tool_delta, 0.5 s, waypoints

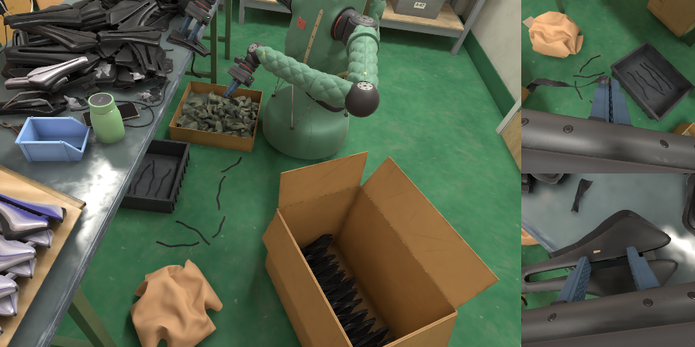R -242 740 1450, -48 78 -41, -67 -2 74, 50. L -56 883 1248, -54 66 -51, -61 11 78, 2. Camera 1506, 7 73 68, 100 -9 0

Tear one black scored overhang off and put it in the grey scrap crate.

R490501516503496500501 L495485504502499499498
